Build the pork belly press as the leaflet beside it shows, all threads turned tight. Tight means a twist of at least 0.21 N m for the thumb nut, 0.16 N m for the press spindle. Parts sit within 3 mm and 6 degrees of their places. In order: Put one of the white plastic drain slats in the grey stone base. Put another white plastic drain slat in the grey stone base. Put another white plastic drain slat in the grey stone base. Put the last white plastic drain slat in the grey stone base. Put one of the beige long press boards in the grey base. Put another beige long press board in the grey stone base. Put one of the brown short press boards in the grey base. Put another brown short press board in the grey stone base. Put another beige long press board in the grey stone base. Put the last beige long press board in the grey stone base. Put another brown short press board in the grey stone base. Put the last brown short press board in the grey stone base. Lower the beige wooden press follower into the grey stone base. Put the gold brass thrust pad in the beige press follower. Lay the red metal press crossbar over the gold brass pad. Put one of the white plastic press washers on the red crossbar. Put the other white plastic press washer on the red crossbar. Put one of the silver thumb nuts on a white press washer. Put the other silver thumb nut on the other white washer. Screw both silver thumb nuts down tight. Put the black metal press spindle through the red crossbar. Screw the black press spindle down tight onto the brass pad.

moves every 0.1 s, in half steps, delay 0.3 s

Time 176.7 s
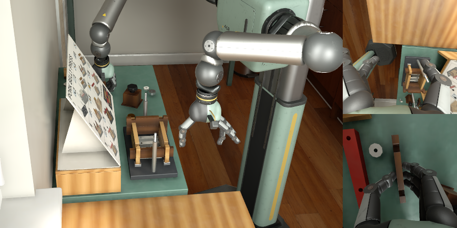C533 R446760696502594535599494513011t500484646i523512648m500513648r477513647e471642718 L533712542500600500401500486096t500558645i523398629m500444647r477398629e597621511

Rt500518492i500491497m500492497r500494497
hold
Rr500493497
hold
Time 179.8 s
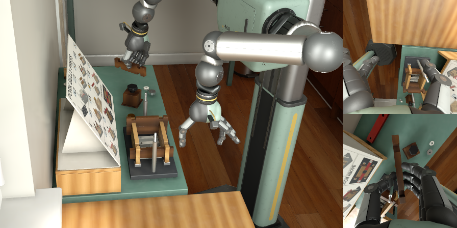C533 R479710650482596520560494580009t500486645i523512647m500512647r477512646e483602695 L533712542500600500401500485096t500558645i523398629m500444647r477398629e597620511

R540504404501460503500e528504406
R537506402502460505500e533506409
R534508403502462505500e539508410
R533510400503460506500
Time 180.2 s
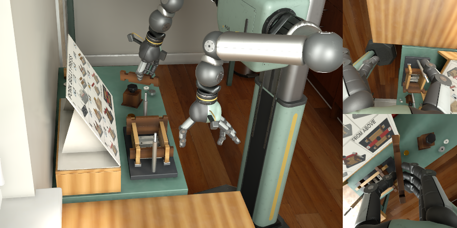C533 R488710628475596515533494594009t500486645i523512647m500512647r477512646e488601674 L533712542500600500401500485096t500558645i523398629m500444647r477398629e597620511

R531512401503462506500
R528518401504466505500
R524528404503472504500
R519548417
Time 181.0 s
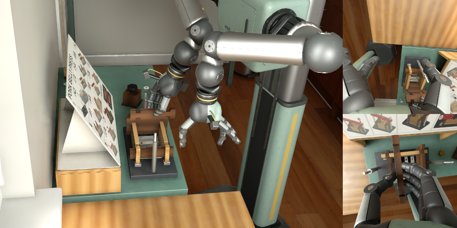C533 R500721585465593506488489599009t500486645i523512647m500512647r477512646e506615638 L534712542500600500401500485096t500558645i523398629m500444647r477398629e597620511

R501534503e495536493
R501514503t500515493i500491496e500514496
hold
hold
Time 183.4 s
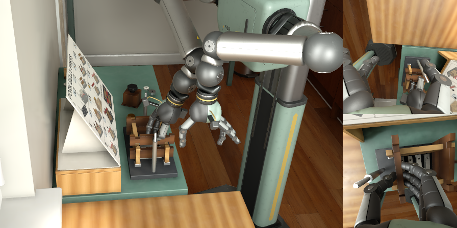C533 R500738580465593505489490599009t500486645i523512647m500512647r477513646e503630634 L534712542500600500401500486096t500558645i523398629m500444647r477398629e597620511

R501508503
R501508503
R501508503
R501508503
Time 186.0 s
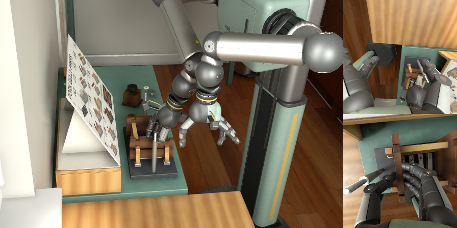C533 R500741580465593505489490599009t500486645i523512646m500512647r477512647e503632634 L533713542500600500401500486096t500558645i523398629m500444647r477398629e597620511

R501488503
R501488503
R501490503
R502494501502498496500
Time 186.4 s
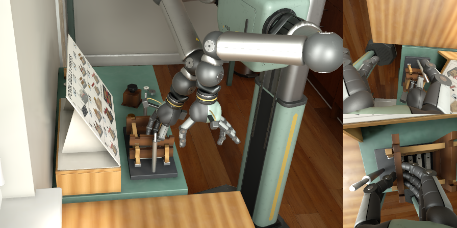C533 R500739581465593506490490599009t500486645i523512646m500512647r477512647e503630634 L534712542500600500401500486096t500558645i523398629m500444647r477398629e597620511

R500496500
R499498502502498496500
R499500502
R502504501
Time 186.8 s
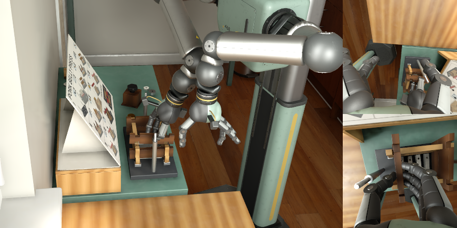C533 R500737580466594506489490599009t500486645i523512646m500512647r477512647e503630634 L533712542500600500401500485096t500558645i523398629m500444647r477398629e597620511

R504506502
R501506503
R501508503
R501508503
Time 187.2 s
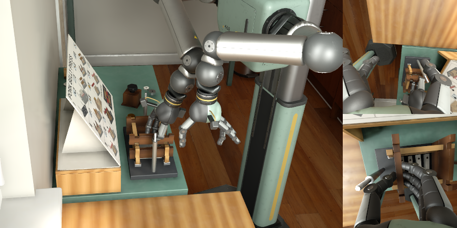C533 R500738580467594507489489599009t500486645i523512646m500512647r477512647e503630634 L533712542500600500401500485096t500558645i523398629m500444647r477398629e597620511

R501508503
R501508503
R501508503
R503506504
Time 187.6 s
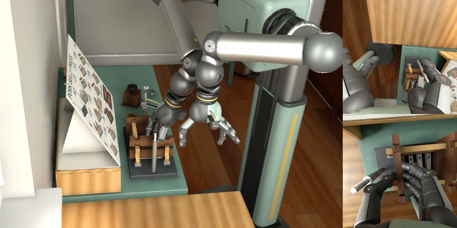C533 R500740580467594507489489599009t500486645i523512646m500512647r477512647e503632634 L534712542500600500401500485096t500558645i523398629m500444647r477398629e597620511

R503506504
Ri500492497m500491496r500491495
hold
hold
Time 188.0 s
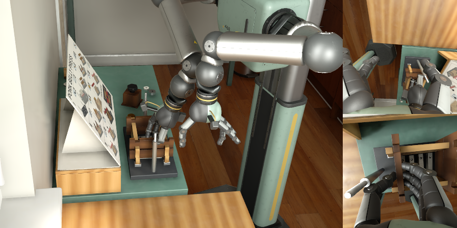C533 R500742580467594507488489599009t500486645i523512646m500512647r477512647e503633633 L534712542500600500401500485096t500558645i523398629m500444647r477398629e597620511

Rt500509497i500495498m500494498r500494498
Rt500502499i500499500m500499500r500498500
Rt500499500i500501500m500501500r500500501
Rr500501500
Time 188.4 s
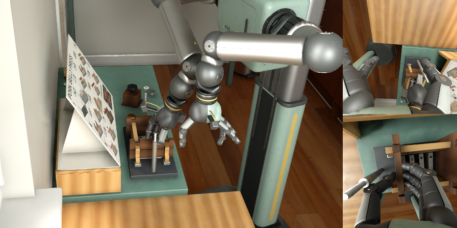C533 R500742580467594507488489599009t500486645i523512646m500512647r477512646e503633633 L533712542500600500401500486096t500558645i523398629m500444647r477398629e597620511

Ri500501500m500501500
Rt500499500i500501500m500501500r500501500
Rt500497500i500504500m500504500r500504500
Rt500494500i500506500m500506500r500506500
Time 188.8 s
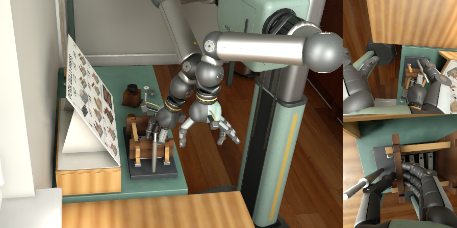C533 R500742580467594507488489599012t500484645i523513647m500514647r477514647e503633633 L533712542500600500401500485096t500558645i523398629m500444647r477398629e597620511

Rr500505500
Rt500497500
hold
hold
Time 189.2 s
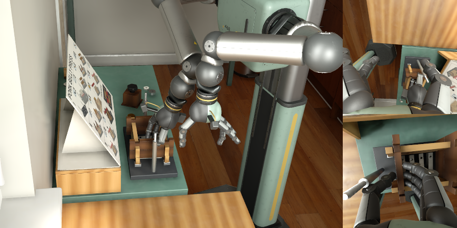C533 R500742580467594507489489599020t500480645i523518647m500518647r477518646e503633633 L534712542500600500401500485096t500558645i523398629m500444647r477398629e597620511

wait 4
R501494503
R501476503
R499454506t500498500i500502500m500502500r500502500
R500432513t500495500i500505500m500505500r500505500
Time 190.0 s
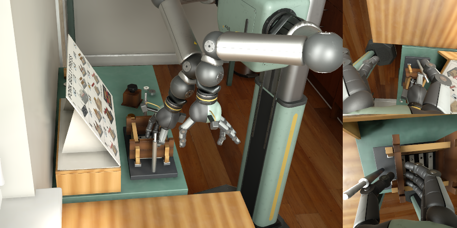C533 R500742580467594507488489599024t500478645i523520647m500520647r477520647e503633633 L533712542500600500401500485096t500558645i523398629m500444647r477398629e597620511

R498418524t500492500i500508500m500508500r500508500e491438529
R492416548t500489500i500511500m500510500r500511500e490420544
R487426570498504499500e481418560
R483448591496510498500r500505500e475426573
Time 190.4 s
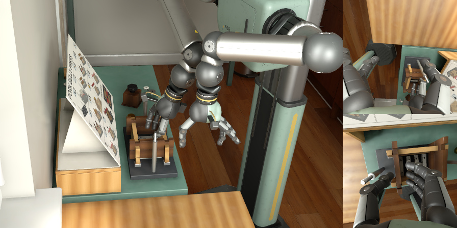C533 R499729582467594506488489599031t500475645i523524647m500524647r477524647e501623638 L533712542500600500401500486096t500558645i523398629m500444647r477398629e597620511

R480472605494518494500e460450583
R479490611492524494500
R477500610492528494500
R478502609492528494500
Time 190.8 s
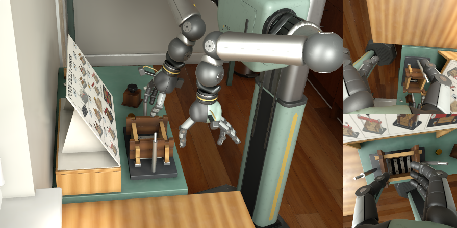C533 R496717601469595506496493600047t500467645i523532647m500531647r477532647e495607654 L534712542500600500401500486096t500558645i523398629m500444647r477398629e597620511

R477502610491528495500
R474504611491530495500e464502610
R471506609492530494500e473504613
R466506606494528494500
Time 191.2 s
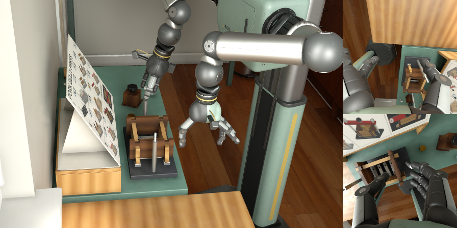C533 R490717625475597505517500599048t500466645i523532647m500531647r477532647e484606677 L533712542500600500401500485096t500558645i523398629m500444647r477398629e597620511

R461508606494528494500e480530630
R459510603494530494500
R454512602494530494500
R451512599495528493500
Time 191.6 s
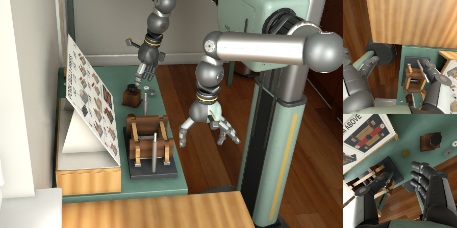C533 R483719648480598504538504592048t500466645i523532647m500531647r477532647e478609704 L534712542500600500401500486096t500558645i523398629m500444647r477398629e597620511

R448514597495530493500
R443516594494530494500e529536602
R438518589496528495500
R436520586496528495500
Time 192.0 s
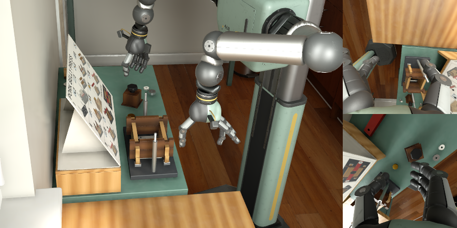C533 R472722669486599503558505581048t500466645i523532647m500531647r477532647e481618733 L533712542500600500401500486096t500558645i523398629m500444647r477398629e597620511

R433522587497530494500
R430522583498530495500e520542547
R430524580498530495500
R427524577498530495500
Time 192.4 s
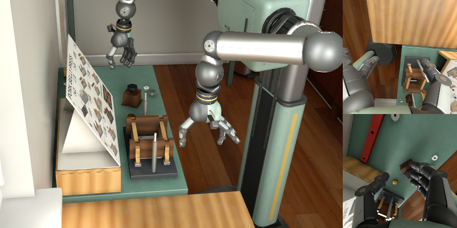C533 R458727689492600502575505566048t500466645i523532647m500531647r477532647e488627751 L533712542500600500401500485096t500558645i523398629m500444647r477398629e597620511

R424524575498530495500
R424524573498530495500
R424524573498530495500
R426524574498530495500e477526476
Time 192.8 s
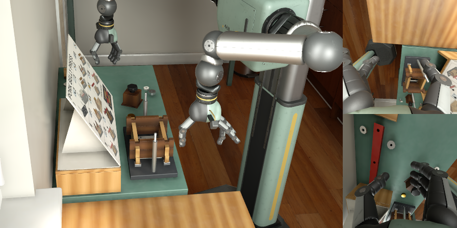C533 R442733706497600502588501547048t500466645i523532647m500531647r477532647e490633755 L533712542500600500401500485096t500558645i523398629m500444647r477398629e597620511

R427524572500528496500e471528466
R429526573500522496500
R433522566501516498500
R447518551e470530454
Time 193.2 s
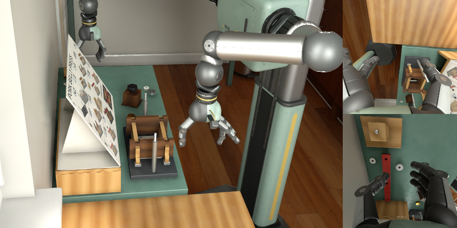C533 R425739722503600500596497526048t500466645i523532647m500531647r477532647e485638751 L533712542500600500401500486096t500558645i523398629m500444647r477398629e597620511

R465516536e478530465
R485520519
R496520507
R502510501
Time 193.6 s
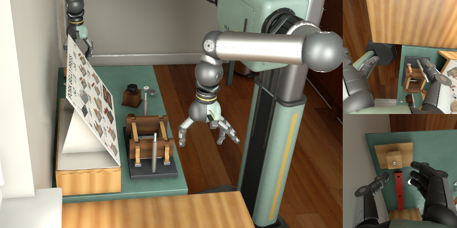C533 R413744734505600500598495520048t500466645i523532647m500531647r477532647e479644741 L533712542500600500401500486096t500558645i523398629m500444647r477398629e597620511

hold
hold
R503498499
hold
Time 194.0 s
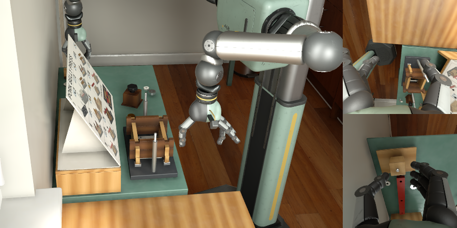C533 R412747734504600501598496520048t500466645i523532647m500531647r477532647e479646740 L533712542500600500401500485096t500558645i523398629m500444647r477398629e597620511

hold
R505498496
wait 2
R503500499
R501514498
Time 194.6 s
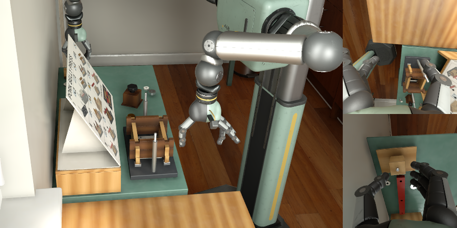C533 R412747734504600501598496520048t500466645i523532647m500531647r477532647e479646740 L533712542500600500401500485096t500558645i523398629m500444647r477398629e597620511

R502528496t500503500i500497500m500497500r500498500
R502530496500502500500t500506500i500494500m500494500r500495500
R501524498r500495500
R504512500t500503500i500494500m500494500r500495500
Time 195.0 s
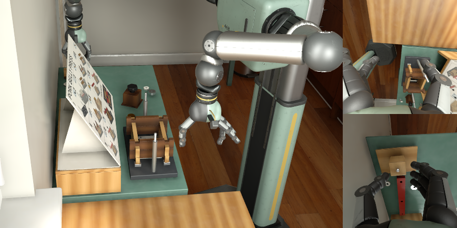C533 R412750734504600501598496520047t500466645i523532647m500531647r477532647e478648739 L533712542500600500401500485096t500558645i523398629m500444647r477398629e597620511

R504502500t500500499i500494500m500494500r500495500
Ri500494500m500499500r500495500
R503498499i500499499r500495500
Rm500500499r500495500
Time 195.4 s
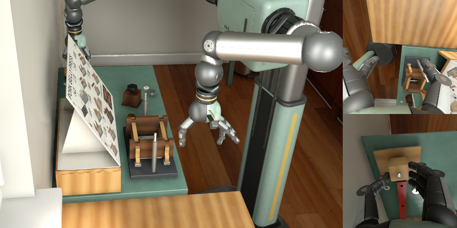C533 R412754733504600501598496519038t500470645i523525647m500525647r477526647e478650739 L533712542500600500401500486096t500558645i523398629m500444647r477398629e597620511

Rr500495500
Rr500495500
Rr500495500
Rr500495500
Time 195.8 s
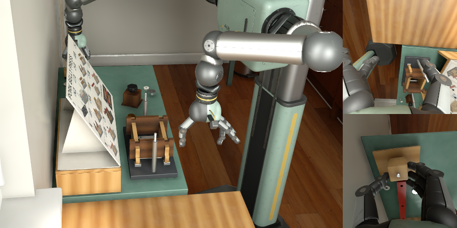C533 R412754733504600501598496519039t500469645i523525646m500525647r477520647e478650738 L533712542500600500401500485096t500558645i523398629m500444647r477398629e597620511

Rr500495500
Rr500495500
Rr500495500
Rr500495500
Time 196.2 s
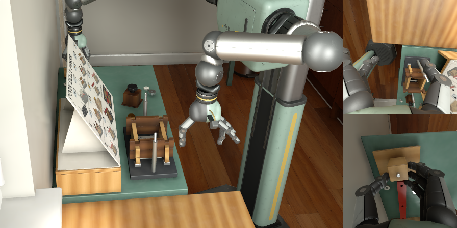C533 R412754733504600500598496519039t500469645i523525646m500525647r477514647e478650738 L533712542500600500401500486096t500558645i523398629m500444647r477398629e597620511

Rr500495500
Rr500494500
Rt500505499i500498500m500497499r500498499
Rt500516496i500492498m500491498r500493496
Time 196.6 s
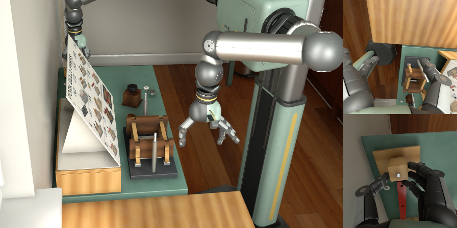C533 R412754733504600500598496519039t500469645i523525646m500525647r477509647e478650738 L533712542500600500401500485096t500558645i523398629m500444647r477398629e597620511

Rt500527491i500486496m500486496r500489494
Rt500528489i500485495m500484495r500489494
Rt500527489i500483495m500481494r500491496 Lm500499500
Ri500482495m500479494 Lt500505501m500495501
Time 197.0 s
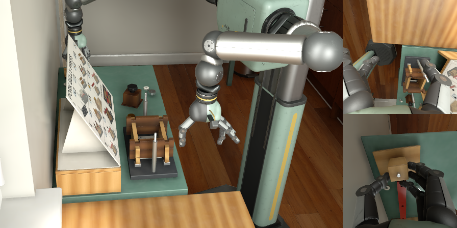C533 R412754733504600500598496519035t500473644i523524646m500525646r477501644e478650738 L533712542500600500401500485096t500558645i523398629m500444647r477398629e597620511

Lt500510501m500488501
Lt500514500m500485500
Lt500513499m500488499
hold
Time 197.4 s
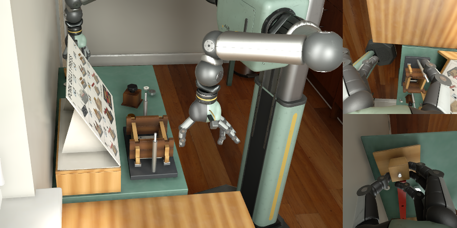C533 R412754733504600501598496519034t500474644i523524646m500526647r477493640e478650738 L533712542500600500401500485106t500562646i523398629m500438648r477398629e597620511

hold
hold
hold
R503482499
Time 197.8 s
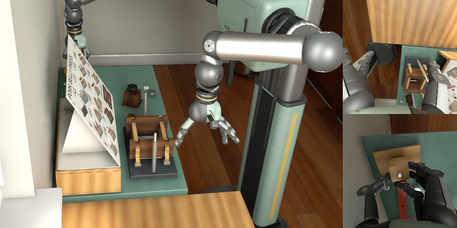C533 R412754733504600501598496519034t500474644i523524647m500526647r477492640e478650738 L533712542500600500401500485126t500575645i523398629m500427647r477398629e597620511

R506464497
R522458485
R538460471500498500500
R557458458500494500500t500524491i500480494m500478493
